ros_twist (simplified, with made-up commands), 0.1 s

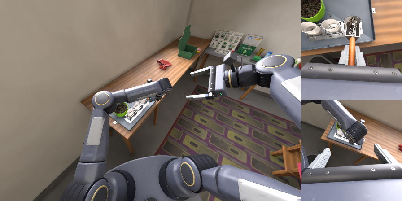R 348 -229 434, 53 61 -59, 84 -42 33, 110. L 533 -87 160, 38 25 -89, 54 -84 0, 13. Base. Camera 49 10 719, 64 -12 -76, -17 -98 2

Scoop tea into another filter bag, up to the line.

right_twist: {linear: {x: 0.000, y: 0.000, z: 0.000}, angular: {x: 0.00, y: 0.00, z: 0.00}}
right_gripper: {position: 0.110}
left_twist: {linear: {x: 0.045, y: 0.032, z: 0.056}, angular: {x: -0.35, y: 0.57, z: 0.00}}
left_gripper: {position: 0.000}
cmd_vel: {linear: {x: 0.000, y: 0.000}, angular: {z: 0.00}}
